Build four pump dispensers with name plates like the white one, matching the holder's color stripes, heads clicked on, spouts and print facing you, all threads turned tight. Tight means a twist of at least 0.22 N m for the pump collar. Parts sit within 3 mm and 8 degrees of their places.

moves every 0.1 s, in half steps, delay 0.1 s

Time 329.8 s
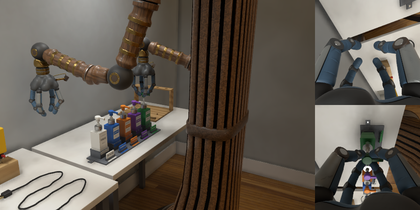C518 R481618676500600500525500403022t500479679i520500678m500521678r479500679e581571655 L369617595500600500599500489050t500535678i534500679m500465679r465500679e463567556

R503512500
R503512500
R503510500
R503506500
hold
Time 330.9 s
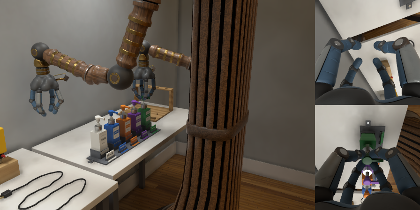C518 R481623676499600500525500403022t500479678i520499678m500521678r479500678e582571655 L369617595500600501599500489050t500535678i534500679m500465679r465500679e463567556

R503526500
hold
hold
R503516500
R503510500
R503506500
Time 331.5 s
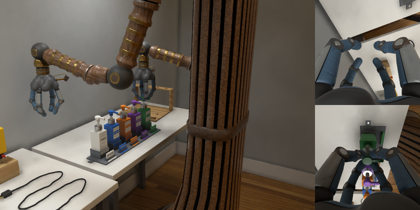C518 R481623676499600500525501403021t500480678i520500677m501521678r479500678e582571655 L369617595500600501599500489050t500535678i534500679m500465679r465500679e463567556

R503502500
R504500499
hold
hold
hold
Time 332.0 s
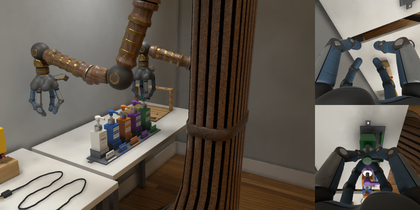C518 R481623676500600500525500403022t500479678i520500678m500521678r479500678e582571655 L369617595500600501599500489050t500535678i534500679m500465679r465500679e463567556

R503500500t500511494i485500492m500484491r517500491
R503498500t500504498i495500497m500494497r506500497
R503496500t500499500i501500500m500501500r499500500
R503492500t500499500i501500500m500501500r499500500
R503474500t500498500i501500500m500501500r499500500
R501456504t500498499i502500499m500502499r498500499
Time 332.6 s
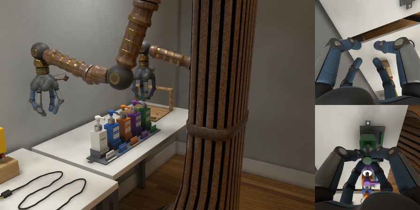C518 R482622676500600500525500403026t500477679i523500678m501523679r477501679e582571655 L369617595500600500599500489050t500535678i534500679m500465679r465500679e463567556

R499450523t500494499i506500499m500505499r495500499
R497452544t500489500i511500500m500511500r489500500
R495462568i510500501
R493476583m499507501
R497488575
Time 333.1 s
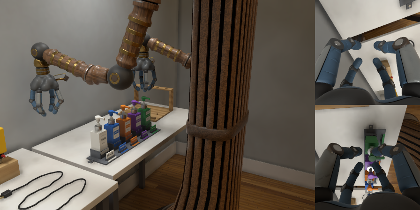C518 R481610688499600500525500403047t500466678i533500678m501533678r467501678e573572656 L369617595500600501599500489050t500535678i534500679m500465679r465500679e463567556

R499494551
R502496526
hold
hold
hold
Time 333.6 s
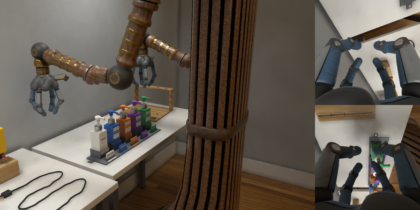C518 R480608697500600500525500403050t500465678i534500678m500535679r465501679e570573656 L369617595500600500599500489050t500535678i534500679m500465679r465500679e463567556

hold
hold
hold
hold
hold
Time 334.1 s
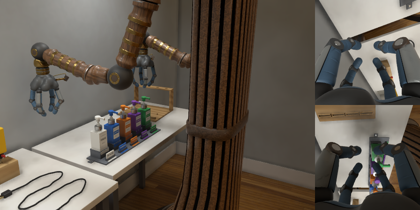C518 R480609697500600500525500403050t500465678i534500678m500535679r465501679e570573656 L369617595500600500599500489050t500535678i534500679m500465679r465500679e463567556

hold
hold
hold
hold
hold
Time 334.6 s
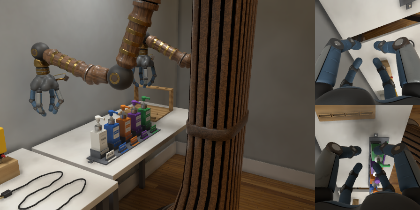C518 R480609697500600500525500403050t500465678i534500678m500535679r465501679e570573656 L369617595500600500599500489050t500535678i534500679m500465679r465500679e463567556

done
